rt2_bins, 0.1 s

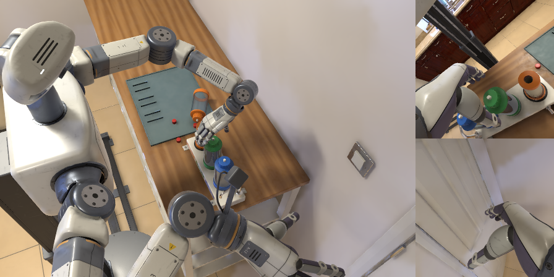R 435 -505 666, 88 0 -48, 6 -99 12, 96, tips 15 -12 123, 21 106 124, 4 106 125, -13 107 122, -28 104 102. L 501 83 218, 0 0 -100, 100 -2 0, 94, tips 15 7 124, 21 -101 125, 4 -102 126, -13 -101 122, -28 -101 104. Base. Camera 183 -637 1269, 23 54 -81, 93 -37 1

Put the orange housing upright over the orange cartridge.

0 128 128 128 128 128 128 0 128 128 128 128 128 128 128 128 128 128 128 128 128 128 128 129 135 131 128 128 143 20 128 124 129 128 130 129 128 128 128 128 129 128 128 129 128 128 128 128
